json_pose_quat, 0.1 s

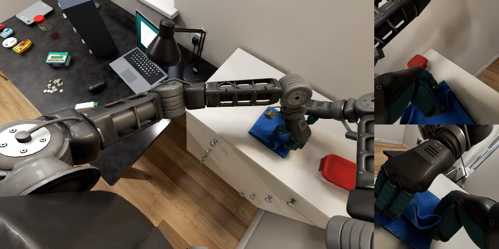R 664 -69 237, -1 0 -100, -15 99 0, 39, tips 15 20 124, 21 74 125, 4 74 125, -13 72 121. L 561 -87 244, 1 0 -100, 2 100 0, 38, tips 15 -20 124, 21 -74 125, 4 -73 125, -12 -72 122. Base. Head 47 69. Camera 198 41 806, 25 26 -93, 73 -69 0
{"right": {"position": [0.664, -0.069, 0.237], "rotation": [0.004, 0.076, -0.997, 0.001], "gripper": 0.039, "thumb": [0.015, 0.020, 0.124], "index": [0.021, 0.074, 0.125], "middle": [0.004, 0.074, 0.125], "ring": [-0.013, 0.072, 0.121]}, "left": {"position": [0.561, -0.087, 0.244], "rotation": [0.004, 0.009, 1.000, -0.001], "gripper": 0.038, "thumb": [0.015, -0.020, 0.124], "index": [0.021, -0.074, 0.125], "middle": [0.004, -0.073, 0.125], "ring": [-0.012, -0.072, 0.122]}, "base": [0.000, 0.000, 0.000], "head": [0.816, 1.202]}

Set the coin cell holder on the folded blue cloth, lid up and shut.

{"right": {"position": [0.663, -0.069, 0.237], "gripper": 0.041, "thumb": [0.015, 0.018, 0.124], "index": [0.021, 0.075, 0.125], "ring": [-0.013, 0.075, 0.121]}, "left": {"position": [0.561, -0.086, 0.244], "gripper": 0.041, "thumb": [0.015, -0.019, 0.124], "middle": [0.004, -0.074, 0.125], "ring": [-0.013, -0.075, 0.122]}, "head": [0.814, 1.201]}
